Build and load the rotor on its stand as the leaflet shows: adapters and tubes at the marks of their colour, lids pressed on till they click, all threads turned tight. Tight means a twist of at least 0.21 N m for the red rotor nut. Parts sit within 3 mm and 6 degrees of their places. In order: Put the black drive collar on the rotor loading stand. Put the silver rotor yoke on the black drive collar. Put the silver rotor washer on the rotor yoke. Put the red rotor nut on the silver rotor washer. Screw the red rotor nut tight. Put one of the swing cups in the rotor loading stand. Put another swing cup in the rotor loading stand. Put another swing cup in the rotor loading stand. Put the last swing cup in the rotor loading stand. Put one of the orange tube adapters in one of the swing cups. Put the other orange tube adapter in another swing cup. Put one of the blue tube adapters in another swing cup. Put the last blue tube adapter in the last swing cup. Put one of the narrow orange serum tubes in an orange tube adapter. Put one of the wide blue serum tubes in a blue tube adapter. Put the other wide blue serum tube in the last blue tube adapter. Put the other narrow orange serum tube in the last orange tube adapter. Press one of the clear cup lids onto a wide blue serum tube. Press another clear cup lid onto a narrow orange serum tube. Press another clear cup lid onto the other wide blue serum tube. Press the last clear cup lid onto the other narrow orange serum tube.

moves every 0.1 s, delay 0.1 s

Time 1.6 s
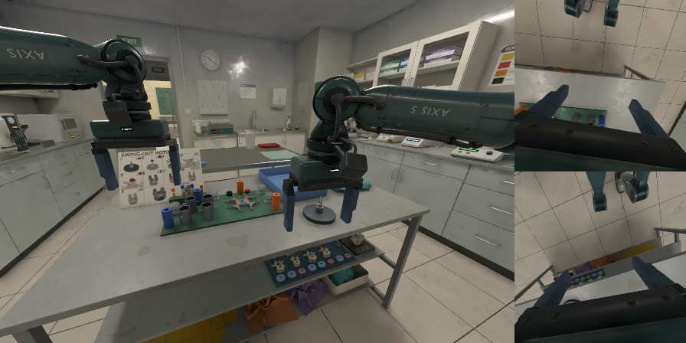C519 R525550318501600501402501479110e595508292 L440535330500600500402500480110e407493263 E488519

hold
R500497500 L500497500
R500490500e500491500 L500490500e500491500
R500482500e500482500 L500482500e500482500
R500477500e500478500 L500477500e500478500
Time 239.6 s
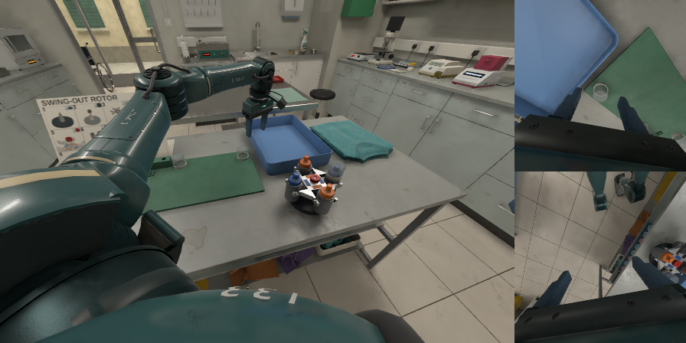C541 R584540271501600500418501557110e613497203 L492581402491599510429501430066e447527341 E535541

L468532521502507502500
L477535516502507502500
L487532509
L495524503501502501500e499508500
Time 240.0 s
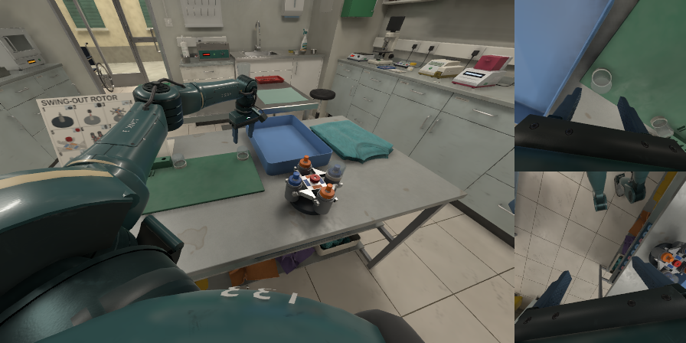C541 R584540271501600500418501557110e613497203 L480595410489599513422500437066e443533341 E535541

L499514500e499502499
hold
L501500500
hold
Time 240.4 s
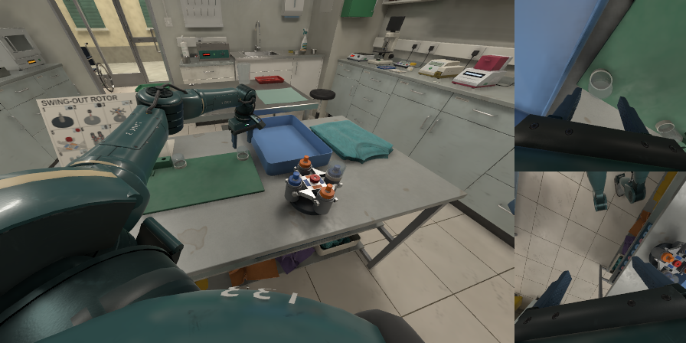C541 R584540271501600500418501557110e613497203 L479600411489598514421500438066e443535341 E535541

L500501500
L500508501500500499500
L500515501
L500520501500500499500
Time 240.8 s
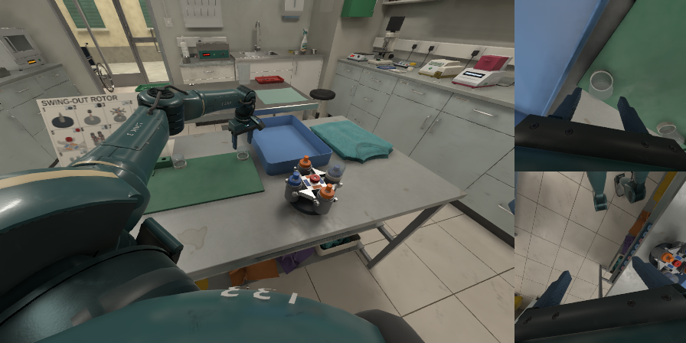C541 R584540271501600500418501557110e613497203 L479602411490598514422501438066e443536342 E535541

L500520500
L500518500
L500515500
L500510500
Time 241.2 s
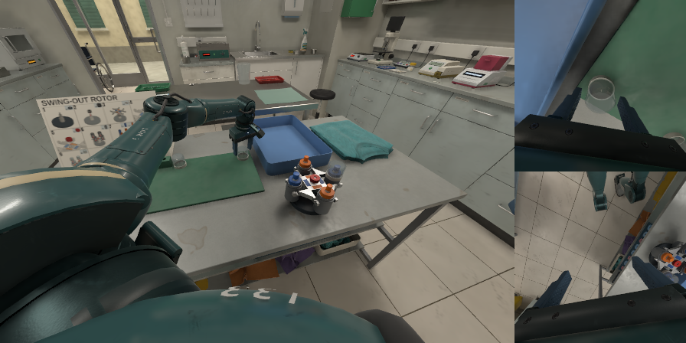C541 R584540271501600500418501557110e613497203 L479610411490599514422501438066e444540342 E535541

L501505500
hold
hold
L500500500500500500460
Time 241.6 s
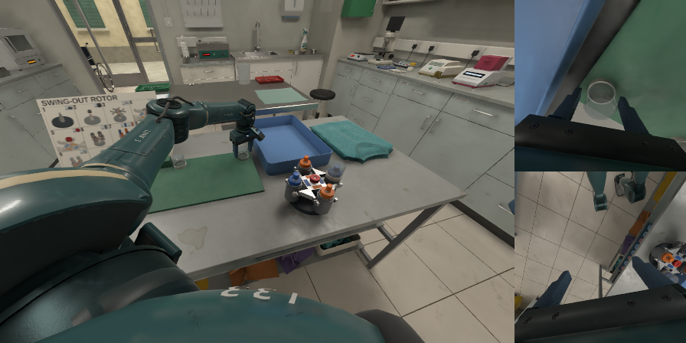C541 R584540271501600500418501557110e613497203 L480612411490599514422501438066e445541342 E535541

L500500500500500500460
L500500500500500500460
L500500500500500500460
L500500500500500500490
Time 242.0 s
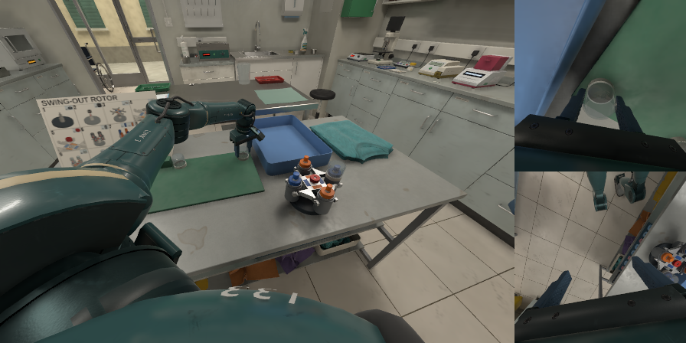C541 R584540271501600500418501557110e613497203 L480612411490599514422501438052e445541342 E535541

L500500500500500500490
L500500500500500500490
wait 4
L500490500
L500477499
L503463498
L507454495
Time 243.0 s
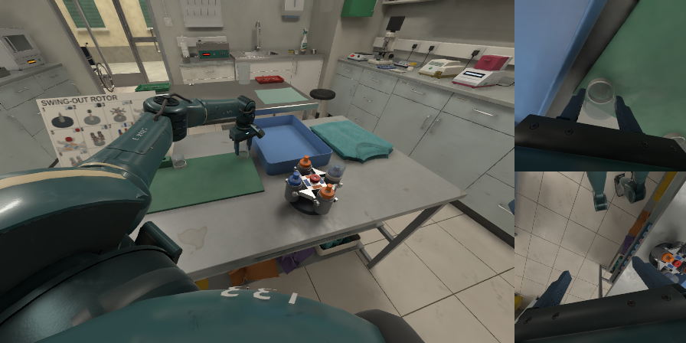C541 R584540271501600500418501557110e613497203 L480609411490599514422501438052e444539341 E535541

L513450491
L518452487
L525457482
L531461478
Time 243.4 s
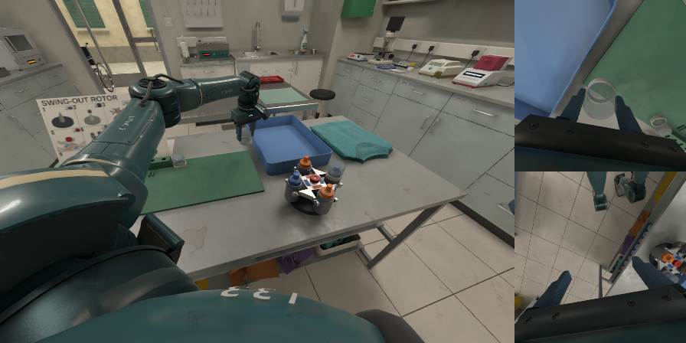C541 R584540271501600500418501557110e613497203 L485587407491599514422501438052e443530341 E535541

L536467475
L539472473e518482498
L541477471
L541482470
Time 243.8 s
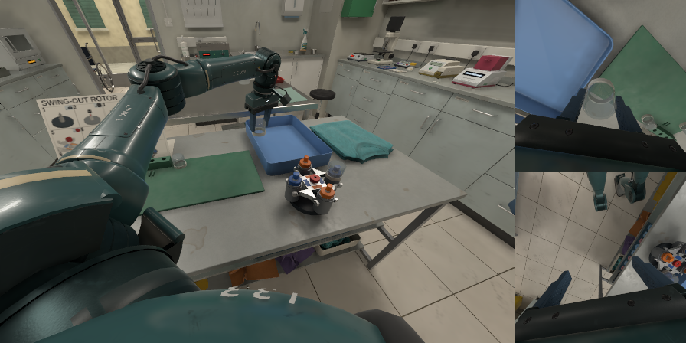C541 R584540271501600500418501557110e613497203 L500572397490598514421501438052e448522340 E535541

L543487469
L545492469
L546497468
L544502469
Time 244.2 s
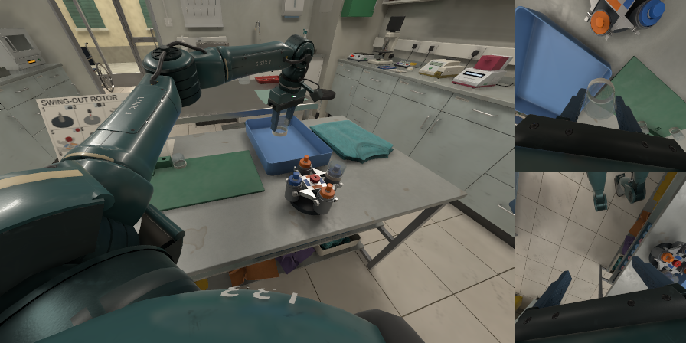C541 R584540271501600500418501557110e613497203 L518566384490598514422501438052e458518339 E535541

L541510470
L537517474
L524521483
L510521493
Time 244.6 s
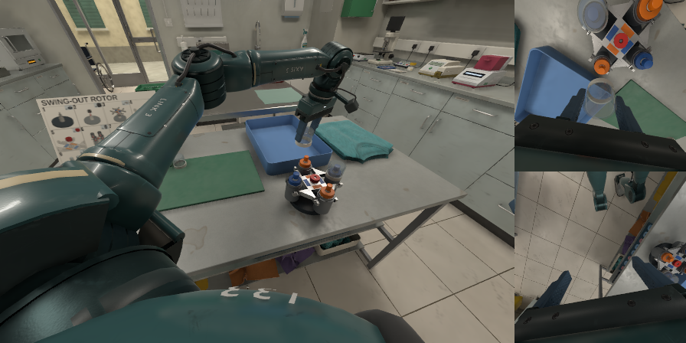C541 R584540271501600500418501557110e612497203 L536570371490599514421501438052e471519337 E535541

L502514498
hold
hold
hold
